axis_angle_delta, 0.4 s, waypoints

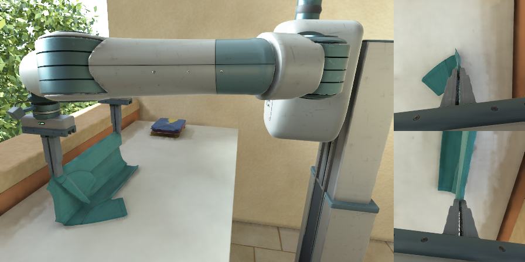R 714 -200 973, 0 0 -100, 100 0 0, 4. L 715 188 974, -1 0 -100, 100 0 -1, 4. Base. Camera 215 797 1339, 15 -94 -32, -99 -17 3

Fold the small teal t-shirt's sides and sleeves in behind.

right position: -0.6 0.0 -1.5; rotation: -0.37 -0.92 -0.08 0.3; gripper: 0.4
left position: -0.6 0.0 -1.5; rotation: 0.41 -0.91 -0.06 0.3
base: 0.0 0.0 0.0
